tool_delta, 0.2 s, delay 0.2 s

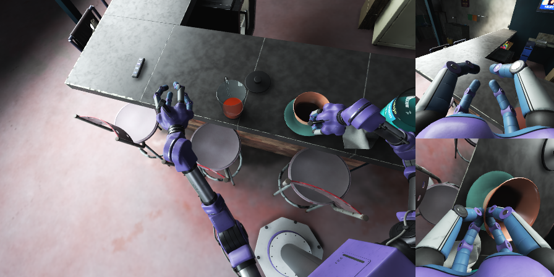R 341 1001 405, -22 93 29, 60 -10 79, 3, tips 0 -12 177, 10 0 178, 1 10 176, -10 -2 177. L -254 747 474, -16 17 97, 61 -76 23, 38, tips 0 29 179, 28 0 178, 0 -29 179, -29 0 179. Camera 1096, -14 93 33, 99 15 0

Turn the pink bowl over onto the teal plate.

R492496527498502504497t501524482i461491467m496466473r536503471 L500500500500500500499t500500500i500500500m500500500r500500500
